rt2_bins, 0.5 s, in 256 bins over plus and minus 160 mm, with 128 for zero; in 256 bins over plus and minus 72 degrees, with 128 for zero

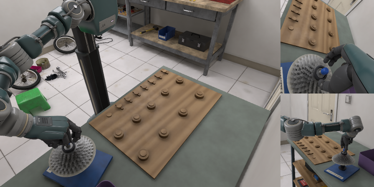R 426 -588 171, 1 2 -100, 52 85 3, 42, tips 14 19 124, 24 76 125, 6 76 125, -10 40 62, -21 39 57. Base. Camera 816 -719 653, -42 61 -67, 84 55 -4

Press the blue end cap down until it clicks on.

0 117 111 173 128 128 128 70 128 117 129 128 139 128 128 140 128 128 129 130 128 128 129 128 128 128
